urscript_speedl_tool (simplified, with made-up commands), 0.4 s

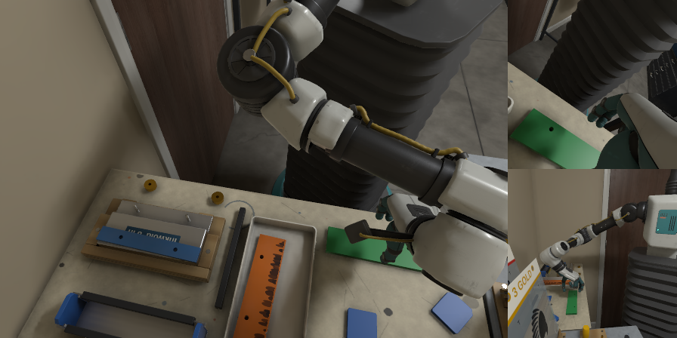R 223 538 225, 0 100 0, 22 0 98, 66, tips 15 7 125, 24 87 125, 6 87 125, -10 40 66, -21 39 59. Base. Camera 610, -2 82 57, 100 2 0

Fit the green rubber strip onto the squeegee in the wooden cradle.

speedl(in_tool([0.001, 0.001, 0.000, 0.00, 0.00, 0.00]), a=5)
rq_move(79)
set_thumb([0.000, 0.000, 0.000])
set_index([0.000, 0.000, 0.000])
set_middle([0.000, 0.000, 0.000])
set_ring([0.000, 0.000, 0.000])
set_little([0.000, 0.000, 0.000])
set_base([0.003, 0.005, 0.079])
